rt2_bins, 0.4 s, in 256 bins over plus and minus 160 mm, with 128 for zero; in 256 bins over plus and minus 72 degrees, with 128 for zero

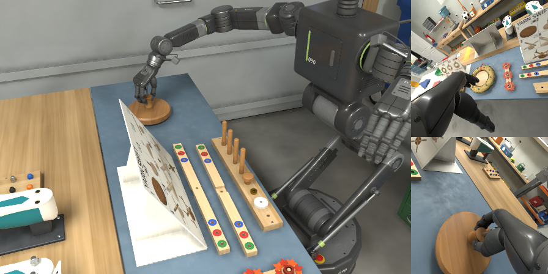R 545 -447 75, -1 0 -100, 95 31 -1, 21, tips 15 28 124, 24 64 125, 7 65 125, -10 40 61, -21 40 55. L 362 463 385, 0 0 -100, -96 -29 0, 96, tips 15 12 123, 21 -106 124, 4 -106 125, -13 -107 122, -28 -104 102. Base. Camera 990 865 852, -39 -72 -58, -88 48 0

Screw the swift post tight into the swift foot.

0 128 128 127 128 128 71 238 128 129 127 128 127 128 127 127 128 128 128 126 128 129 126 128 128 128 128 128 128 0 128 128 128 128 128 128 128 128 128 128 128 128 128 128 128 128 128 128
